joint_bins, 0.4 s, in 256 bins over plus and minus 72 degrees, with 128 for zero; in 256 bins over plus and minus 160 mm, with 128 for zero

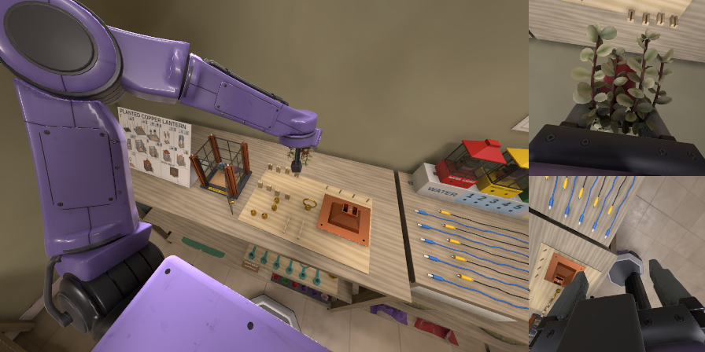R joints 167 17 -22 85 17 -91 48, 461 -483 400, 0 0 -100, -71 -71 0, 94. L joints 150 19 36 112 68 48 -100, 592 115 333, 75 2 -67, -3 100 1, 56. Torso joints 842. Base. Head 26 50. Camera 119 31 694, 58 28 -77, 44 -90 0

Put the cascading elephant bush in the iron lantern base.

128 128 128 128 128 128 128 255 129 128 128 129 128 128 128 143 128 128 128 147 128 128
